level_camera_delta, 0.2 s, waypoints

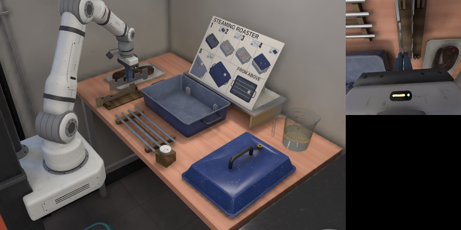R -219 805 1457, 0 100 0, -63 0 77, 4. Base. Camera 1781, -1 57 82, 100 2 0

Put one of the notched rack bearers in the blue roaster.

R537474473500501500496 B500500500
